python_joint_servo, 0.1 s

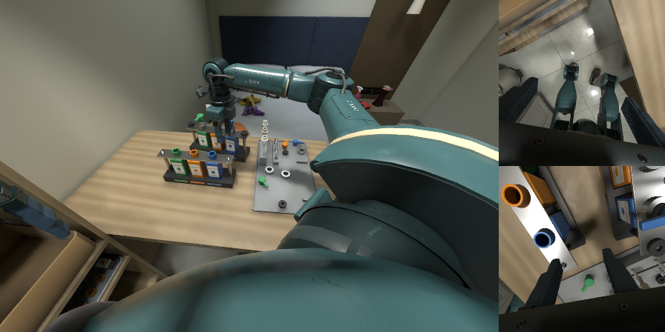R joints 88 57 -84 85 -91 93 4, 511 -353 196, 0 1 -100, 41 -91 0, 53. L joints 155 26 -132 120 -39 67 -120, 334 112 331, 0 0 -100, 0 -100 0, 110. Torso joints 414. Base. Head -45 45. Camera 87 -57 544, 50 -50 -71, -71 -71 0
right.servo_j([1.535, 0.991, -1.471, 1.483, -1.593, 1.631, 0.070])
right.gripper.move(0.053)
left.servo_j([2.700, 0.457, -2.295, 2.088, -0.687, 1.170, -2.086])
left.gripper.move(0.110)
torso.move(0.414)
base.move(0.000, 0.000, 0.000)
head.move(-0.786, 0.784)

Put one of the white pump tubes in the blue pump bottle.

right.servo_j([1.534, 1.117, -1.454, 1.519, -1.583, 1.647, 0.080])
head.move(-0.784, 0.784)
